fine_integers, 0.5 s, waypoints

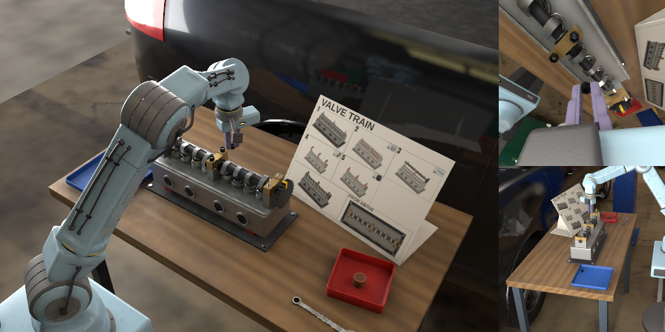R 595 -32 240, 0 0 -100, 88 -48 0, 12. Base. Camera -224 -666 1030, 63 44 -64, 57 -82 0
59456,-3161,24048,26991,16018,5,1187,0,0,0

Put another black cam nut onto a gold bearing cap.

61617,-15809,23276,24554,19513,12,12,0,-38,-1
